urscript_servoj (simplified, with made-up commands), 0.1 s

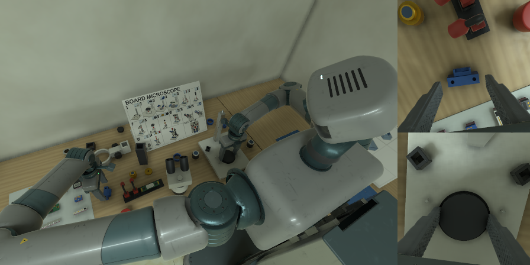R joints 68 32 -98 132 -117 88 -77, 385 -102 39, 0 0 -100, -2 -100 0, 77. L joints 80 79 -104 110 80 -69 -72, 461 514 54, 0 0 -100, -97 25 0, 72. Torso joints 754. Base. Camera -17 361 909, 54 -35 -77, -46 -88 8
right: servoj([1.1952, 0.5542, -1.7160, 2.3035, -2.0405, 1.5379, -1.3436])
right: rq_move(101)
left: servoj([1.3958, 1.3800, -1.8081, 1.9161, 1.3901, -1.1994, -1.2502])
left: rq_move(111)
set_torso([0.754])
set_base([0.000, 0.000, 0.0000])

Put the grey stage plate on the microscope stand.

right: servoj([1.1950, 0.5536, -1.7164, 2.3002, -2.0394, 1.5372, -1.3457])
right: rq_move(71)
left: servoj([1.3739, 1.3683, -1.8158, 1.9004, 1.3786, -1.1722, -1.2485])
set_base([0.000, 0.000, 0.0002])
